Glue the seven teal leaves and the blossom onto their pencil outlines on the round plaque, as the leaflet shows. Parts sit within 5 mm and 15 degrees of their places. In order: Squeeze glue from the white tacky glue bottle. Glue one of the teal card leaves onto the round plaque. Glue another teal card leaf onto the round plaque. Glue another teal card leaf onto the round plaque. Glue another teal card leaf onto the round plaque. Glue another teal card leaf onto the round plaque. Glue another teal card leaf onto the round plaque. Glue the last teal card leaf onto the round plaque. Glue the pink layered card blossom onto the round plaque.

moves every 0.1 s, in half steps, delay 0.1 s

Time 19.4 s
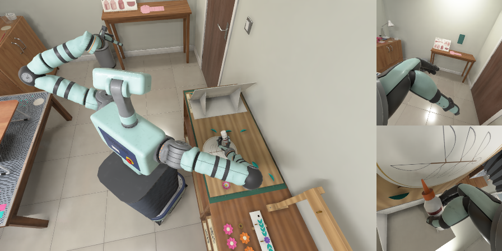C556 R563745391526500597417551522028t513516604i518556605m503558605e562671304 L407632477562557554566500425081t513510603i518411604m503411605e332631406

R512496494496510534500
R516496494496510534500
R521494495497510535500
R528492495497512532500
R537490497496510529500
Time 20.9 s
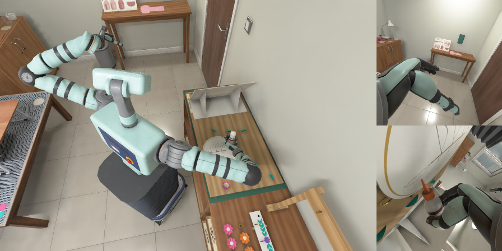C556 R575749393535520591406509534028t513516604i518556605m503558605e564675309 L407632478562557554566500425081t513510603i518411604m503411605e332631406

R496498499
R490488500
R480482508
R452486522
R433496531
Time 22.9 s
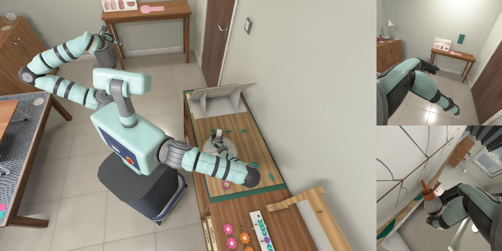C556 R553749397536520591407509535028t513516604i518556605m503558605e563676307 L407632478562557554566500425081t513510603i518411604m503411605e332631406

R454496492
R465504494
R481510496
R492508497
R497500498
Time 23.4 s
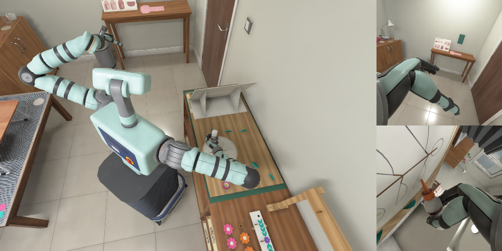C556 R545749395536520591407509535028t513516604i518556605m503558605e563677306 L407632477562557554566500425081t513510603i518411604m503411605e332631406

R494488491
R490482486
R493486490
hold
hold
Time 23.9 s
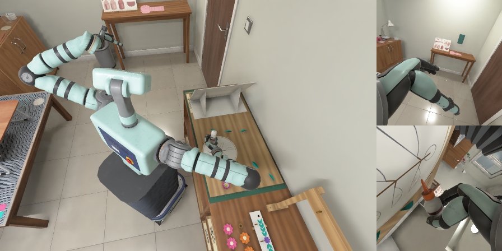C556 R543748393536520591407509535028t513516604i518556605m503558605e562675304 L407632477562557554566500425081t513510603i518411604m503411605e332631406

hold
R483498468
R469498443
R475504455
R487510481
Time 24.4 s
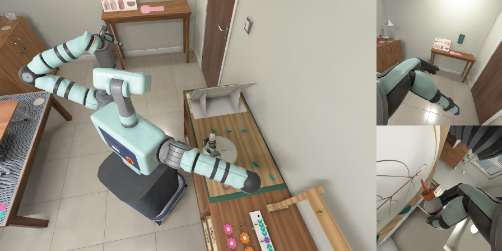C556 R539748386536520591407509535028t513516604i518556605m504558605e561674300 L407631477562557554566500425081t513510603i518411604m503411605e332631406

R495508494
R500500497
R506490495
R515482486
R531486468
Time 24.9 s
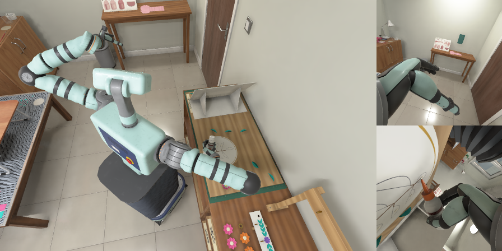C556 R540749384536520591407509535028t513516604i518556605m503558605e561674300 L407632478562557554566500425081t513510603i518411604m503411605e332631406

R543496457
R535506468
R516510484
R503506495
R503498500
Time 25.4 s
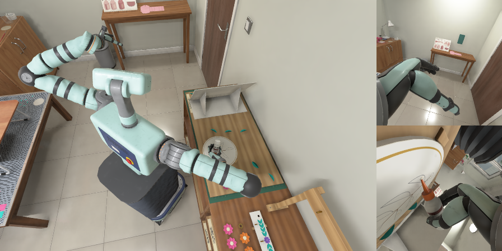C556 R548750377535520591406508534028t513516604i518556605m504558605e560671297 L407631477562557554566500425081t513510603i518411604m503411605e332631406

R506488502
R513482502
R531486505
R544496507
R533506506
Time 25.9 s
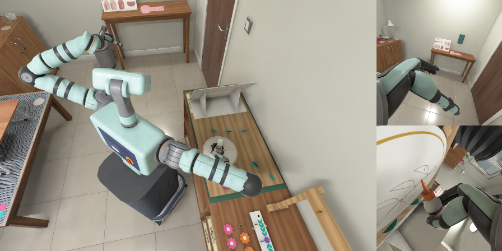C556 R554748378535520591406509534028t513516604i518556605m504558605e560669297 L407632477562557554566500425081t513510603i518411604m503411605e332631406

R515510503
R506506499
R501498498
R503488500
R513482502
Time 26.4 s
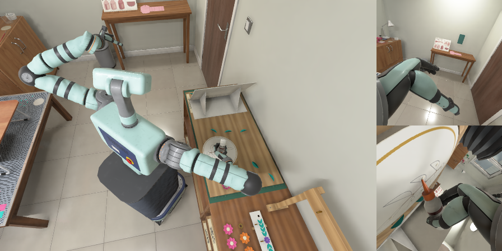C556 R557749379535520591407509534028t513516604i518556605m504558605e560670298 L407632477562557554566500425081t513510603i518411604m503411605e332631406

R531488505
R544496507
R534504504
R516510502
hold
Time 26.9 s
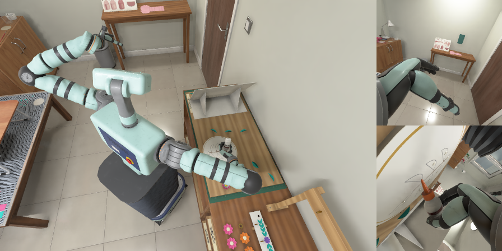C556 R565749380535520591406508534028t513516604i518556605m504558605e561671300 L407632477562557554566500425081t513510603i518411604m503411605e332631406

hold
R497488498
R498480499
R500472500
R497468500
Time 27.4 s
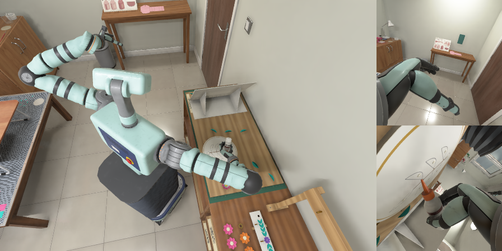C556 R566747380536520591407509535028t513516604i518556605m504558605e561670299 L407632477562557554566500425081t513510603i518411604m503411605e332631406

R498476499
hold
hold
hold
R461492516502496487500
R428490532503492472500
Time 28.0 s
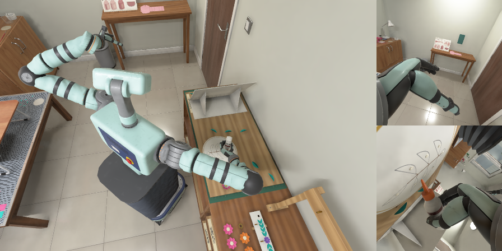C556 R566744380536520591407509534028t513516604i518556605m504558605e560667298 L407632477562557554566500425081t513510603i518411604m503411605e332631406

R423490536503490465500
R429494533504488464500
R440498528504488466500e507514517
R449500527504490466500e507516515
R455500525506490465500
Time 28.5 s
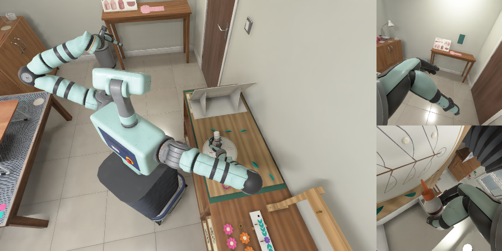C556 R546742390531505595412538527028t513516604i518556605m504558605e561670300 L407632477562557554566500425081t513510603i518411604m503411605e332630406

R459500522506490465500
R463500520507490466500
R467502518507490466500
R470502518506490465500
R474500516506490465500
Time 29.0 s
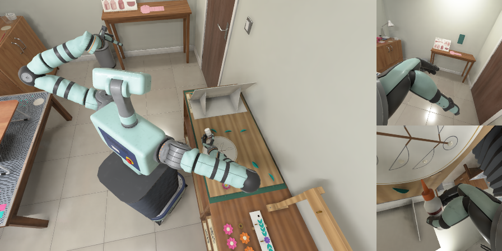C556 R536743395522492597424561522028t513516604i518556605m504558605e562676302 L407632477562557554566500425081t513510603i518411604m503411605e332630406

R478500514507492466500
R479500512510492465500
R480502510508490464500
R482500512507490466500
R485498511507492466500
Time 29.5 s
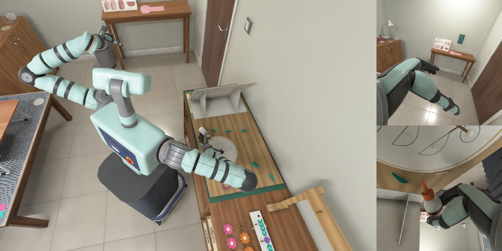C556 R530744400509480597447582522028t513516604i518556605m504558605e562683305 L407632477562557554566500425081t513510603i518411604m503411605e332631406

R487500511509492467500
R489500509509490467500
R489498509510490465500e504506518
R490498507510490465500
R493498507509490467500
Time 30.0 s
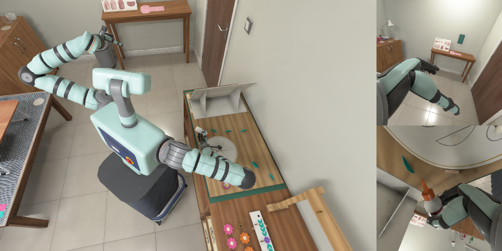C556 R526744403490470595476593527028t513516604i518556605m503558605e562686309 L407632477562557554566500425081t513510603i518411604m503411605e332630406

R493498507509490467500
R494498505508492469500
R496498502506494482500
R498496499502498494500
R498496499
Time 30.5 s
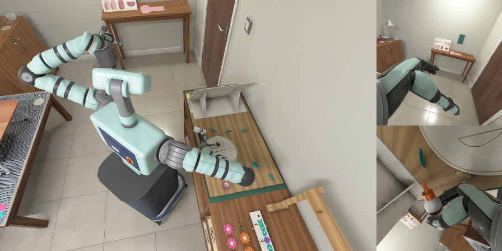C556 R524745404476468592497595532028t513516604i518556605m503558605e562688311 L407632478562557554566500425081t513510603i518411604m503411605e332630406

hold
R500496500501500498500
R499496502505496486500t502512498i499492498m501496499
R497498505507490473500
R495498507509488467500
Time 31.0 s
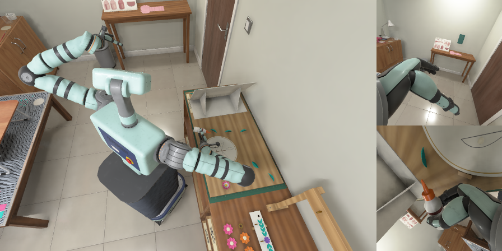C556 R524744405471468590503594534028t513516604i518556605m504558605e562688312 L407632477562557554566500425081t513510603i518411604m503411605e332630406

R497498505509488467500
R499496504509490467500
R499496504509490467500
R499496504509488467500
R499496504509488467500
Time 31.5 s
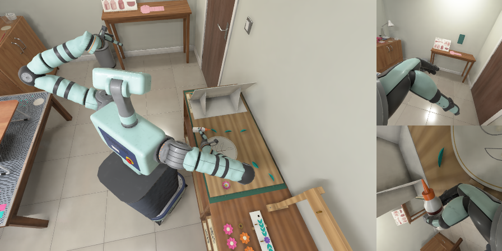C556 R523745407452473584528586544028t513516604i517556605m504558605e563688314 L407632477562557554566500425081t513510603i518411604m503411605e332630406

R501496506509488467500
R501496506509488467500e505490513
R502498504509488467500
R502496504506488467500
R502496504506488467500
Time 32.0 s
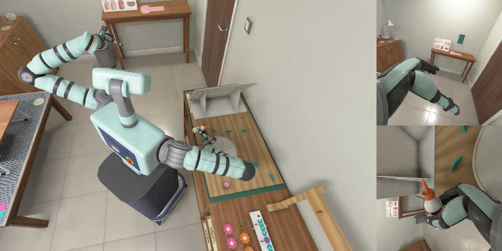C556 R523745408436484575547569555028t513516604i517556605m504558605e564686317 L407632478562557554566500425081t513510603i518411604m503411605e332630406

R504496505507488466500
R504496505507488466500
R507496505506488467500
R507496505506488467500
R504498505506488467500
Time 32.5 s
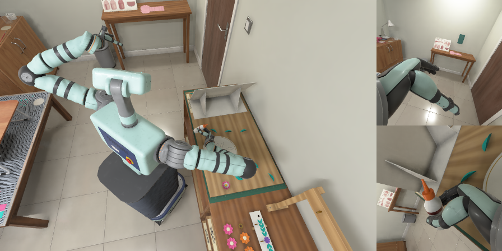C556 R524745409426501567558550564028t513516604i517556605m504558605e565684319 L407632478562557554566500425081t513510603i518411604m503411605e332630406

R505498506506488467500
R508498506507488466500
R508498506506488465500
R508498506504488466500
R508498506504490466500
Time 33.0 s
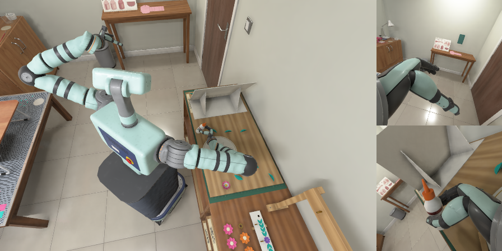C556 R526747411422522559563526573028t513516604i517556605m504558605e565682321 L407632478562557554566500425081t513510603i518411604m503411605e331630406

R510500507504490466500
R511502508504490466500e503490517
R510502510503490468500
R505500506502494480500
hold
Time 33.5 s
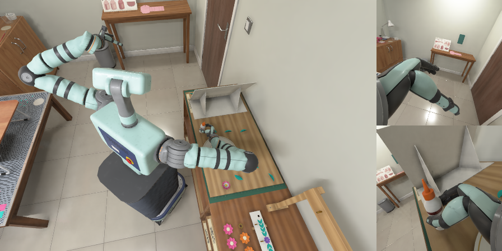C556 R529748414428545552559502580028t513516604i517556605m504558605e566679324 L407632478562557554566500425081t513510603i518411604m503411605e332630406

hold
hold
hold
R501510498
R501522498
R501520498
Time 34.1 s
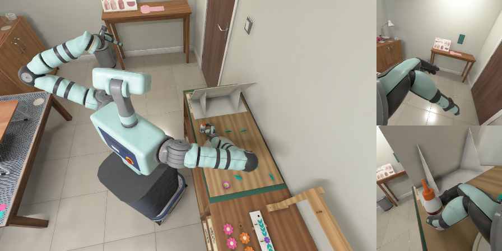C556 R529750414428546552559501581028t513516604i517556605m504558605e566681325 L407632477562557554566500425081t513510603i518411604m503411605e332630406

R500512497
R500504497
Rt500509499i500494499m500497499
Rt500503500i500498500m500499500
Rt500499500i500501500m500501500
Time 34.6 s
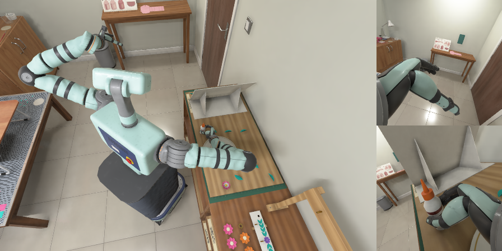C556 R529753413428546552559501580029t513516605i518557606m504558605e566682325 L407632477562557554566500425081t513510603i518411604m503411605e332630406

Rt500499500i500501500m500502500
Rt500498500i500502500m500502500
R498498499t500498500i500502500m500503500
Rt500495500i500507500m500506500
Rt500490499i500514499m500511500
Rt500493499m499510500
Rt499496500
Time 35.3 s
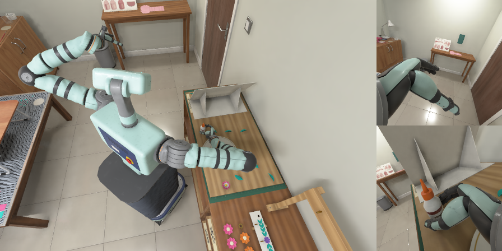C556 R529753414428546552559501580048t513508604i518568606m504568605e566682325 L407632477562557554566500425081t513510603i518411604m503411605e332630406

hold
hold
R502496497
R513488489t500501500
R521476481
R531468473
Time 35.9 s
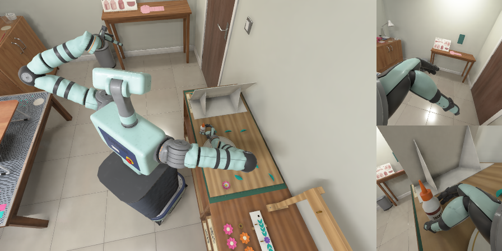C556 R531752412428546552559501580054t512506604i518573605m503572605e566679323 L407632478562557554566500425081t513510603i518411604m503411605e332630406

R538462471
R535464471
R530470475
R516482484
R503492495
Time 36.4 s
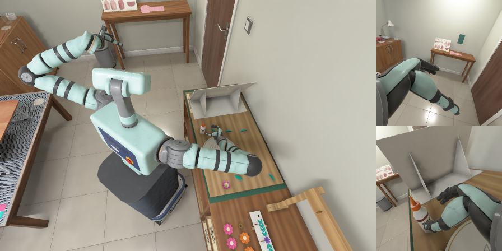C556 R541744405428546553560501580054t512506604i518573605m503572605e565670316 L407631477562557554566500425081t513510603i518411604m503411605e332630406

hold
hold
hold
Rt500498500i499502501m500496499
Rt500493501i498508501m500482492
Rt500488500i496513500m501470477
